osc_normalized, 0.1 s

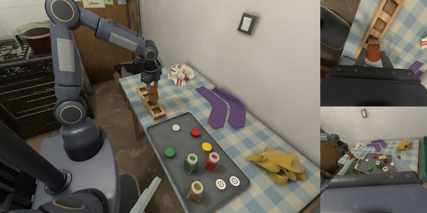R 319 -265 1167, 71 64 -28, 60 -76 -24, 110. L 434 317 965, 6 8 -100, 84 53 9, 43. Base. Camera 264 -300 1453, 23 67 -70, 95 -32 1

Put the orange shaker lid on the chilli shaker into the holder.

[0.000, 0.000, 0.000, 0.000, 0.000, 0.000, -1.00, -0.046, 0.182, 0.000, -0.012, -0.035, 0.344, 0.40, 0.000, 0.000, 0.000]
